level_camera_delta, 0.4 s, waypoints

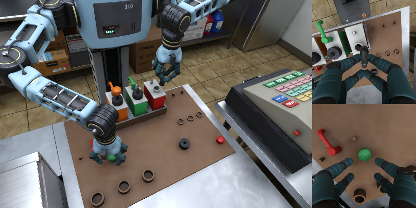R -102 642 303, 0 100 0, 100 0 -6, 43, tips 18 -30 131, 19 29 131, -19 30 131, -19 -30 131. L 78 473 556, -2 100 0, 98 2 21, 6, tips 18 11 130, 19 -11 131, -19 -5 129, -19 6 129. Base. Camera 703, 7 75 66, 100 -9 0

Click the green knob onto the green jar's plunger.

R501531501500500500491t500504500i500496500m500495500r500505500 L481509496500500499494t500487494i500522488m500516491r500485492 B500500500
